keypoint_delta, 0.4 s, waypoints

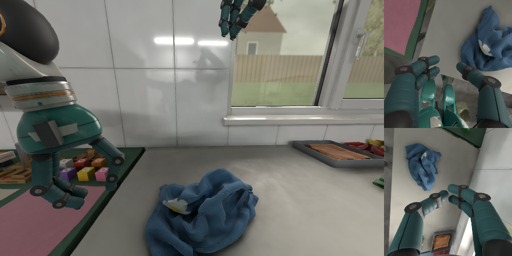R 84 -127 306, -27 92 29, -31 -37 88, 0, tips 0 -8 143, 12 8 146, -12 8 146. L -172 162 190, 14 99 8, 90 -16 41, 30, tips 0 24 145, 12 -23 146, -12 -23 147. Base. Head 0 15. Camera 1083, 0 26 97, 100 0 0

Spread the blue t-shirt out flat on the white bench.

R532549505509507482483497498t500490502i500508502m500508502 L500500500495500499503499503t500501500i500498500m500500500 B500500500 E501500
